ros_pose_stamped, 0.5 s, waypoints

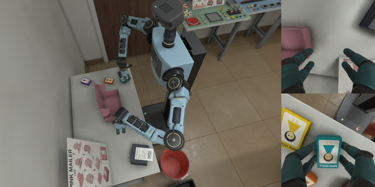R 301 -234 824, 0 0 -100, -47 88 0, 46, tips 19 -30 131, 19 33 131, -19 31 131, -19 -32 131. L 423 242 970, 15 -14 -98, 0 99 -15, 69, tips 19 43 131, 19 -43 131, -19 -43 131, -19 42 131. Base. Camera 375 667 2016, -12 -51 -85, -97 25 -1
right_pose: {position: {x: 0.3009, y: -0.2341, z: 0.8236}, orientation: {x: 0.240, y: -0.971, z: 0.000, w: 0.000}}
right_gripper: {position: 0.0465}
right_thumb: {thumb_x: 0.0189, thumb_y: -0.0297, thumb_z: 0.1308}
right_index: {index_x: 0.0186, index_y: 0.0330, index_z: 0.1310}
right_middle: {middle_x: -0.0186, middle_y: 0.0312, middle_z: 0.1310}
right_ring: {ring_x: -0.0186, ring_y: -0.0317, ring_z: 0.1312}
left_pose: {position: {x: 0.4226, y: 0.2419, z: 0.9705}, orientation: {x: -0.005, y: 0.995, z: -0.073, w: 0.074}}
left_gripper: {position: 0.0691}
left_thumb: {thumb_x: 0.0188, thumb_y: 0.0426, thumb_z: 0.1308}
left_index: {index_x: 0.0186, index_y: -0.0427, index_z: 0.1309}
left_middle: {middle_x: -0.0186, middle_y: -0.0427, middle_z: 0.1312}
left_ring: {ring_x: -0.0186, ring_y: 0.0424, ring_z: 0.1309}
base: {forward: 0.0000, left: 0.0000, turn_left: 0.000}

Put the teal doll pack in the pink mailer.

right_pose: {position: {x: 0.3527, y: -0.1862, z: 0.9049}, orientation: {x: 0.163, y: -0.987, z: 0.000, w: -0.001}}
right_gripper: {position: 0.0317}
right_thumb: {thumb_x: 0.0188, thumb_y: -0.0224, thumb_z: 0.1295}
right_index: {index_x: 0.0186, index_y: 0.0203, index_z: 0.1290}
right_middle: {middle_x: -0.0186, middle_y: 0.0191, middle_z: 0.1290}
right_ring: {ring_x: -0.0186, ring_y: -0.0205, ring_z: 0.1293}
left_pose: {position: {x: 0.4223, y: 0.2420, z: 0.9707}, orientation: {x: -0.005, y: 0.995, z: -0.073, w: 0.074}}
left_gripper: {position: 0.0692}
left_thumb: {thumb_x: 0.0188, thumb_y: 0.0424, thumb_z: 0.1307}
left_index: {index_x: 0.0186, index_y: -0.0430, index_z: 0.1309}
left_middle: {middle_x: -0.0186, middle_y: -0.0430, middle_z: 0.1312}
left_ring: {ring_x: -0.0186, ring_y: 0.0427, ring_z: 0.1309}
base: {forward: 0.0002, left: -0.0001, turn_left: 0.000}
